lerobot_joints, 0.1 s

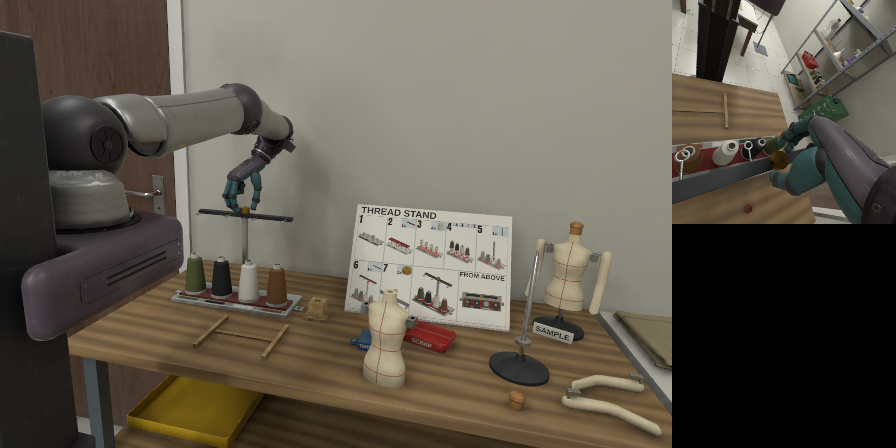R joints 9 81 46 23 -19 108 -131, 652 50 257, 0 0 -100, -78 63 0, 36, tips 15 21 125, 24 72 125, 6 72 125, -10 41 66, -22 39 59. Torso joints 844. Base. Camera -409 -461 507, 94 23 -24, 24 -97 5
{"j1.pos": 9.1, "j2.pos": 81.5, "j3.pos": 46.5, "j4.pos": 23.0, "j5.pos": -19.2, "j6.pos": 107.7, "j7.pos": -131.1, "grip.pos": 37, "thumb_x.pos": 14.7, "thumb_y.pos": 21.3, "thumb_z.pos": 124.8, "index_x.pos": 24.2, "index_y.pos": 71.9, "index_z.pos": 125.3, "middle_x.pos": 6.3, "middle_y.pos": 71.8, "middle_z.pos": 125.4, "ring_x.pos": -10.1, "ring_y.pos": 40.6, "ring_z.pos": 65.7, "little_x.pos": -21.6, "little_y.pos": 38.8, "little_z.pos": 59.3, "t1.pos": 844.2, "forward.pos": 0.0, "left.pos": 0.0, "turn_left.pos": 0.0}

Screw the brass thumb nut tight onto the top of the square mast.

{"j1.pos": 9.2, "j2.pos": 81.5, "j3.pos": 46.5, "j4.pos": 22.8, "j5.pos": -19.0, "j6.pos": 107.7, "j7.pos": -130.8, "grip.pos": 31, "thumb_x.pos": 14.7, "thumb_y.pos": 27.3, "thumb_z.pos": 124.8, "index_x.pos": 23.2, "index_y.pos": 66.9, "index_z.pos": 125.3, "middle_x.pos": 6.3, "middle_y.pos": 66.8, "middle_z.pos": 125.4, "ring_x.pos": -10.1, "ring_y.pos": 40.2, "ring_z.pos": 65.3, "little_x.pos": -21.3, "little_y.pos": 38.7, "little_z.pos": 59.3, "t1.pos": 844.2, "forward.pos": -0.1, "left.pos": -0.2, "turn_left.pos": 0.0}
